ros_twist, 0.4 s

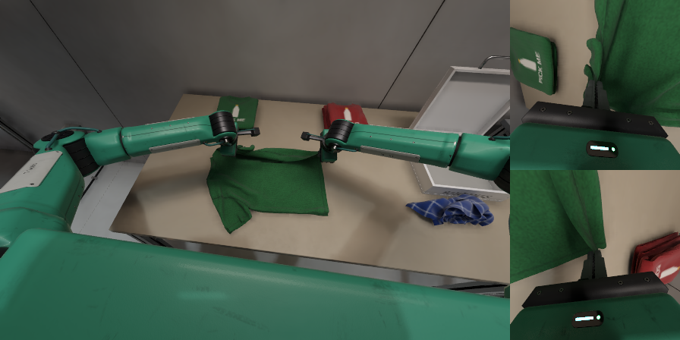R 669 -181 855, 41 0 -91, 91 6 41, 2. L 625 161 888, 42 0 -91, -91 -4 -42, 3. Base. Head 8 55. Camera 128 10 1476, 56 8 -82, 14 -99 0

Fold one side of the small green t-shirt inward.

right_twist: {linear: {x: -0.047, y: -0.002, z: -0.035}, angular: {x: 0.01, y: -0.33, z: 0.00}}
right_gripper: {position: 0.001}
left_twist: {linear: {x: -0.086, y: 0.009, z: -0.071}, angular: {x: -0.01, y: -0.35, z: 0.03}}
left_gripper: {position: 0.001}
cmd_vel: {linear: {x: 0.000, y: 0.000}, angular: {z: 0.000}}
head: {pan: 0.00, tilt: 0.00}
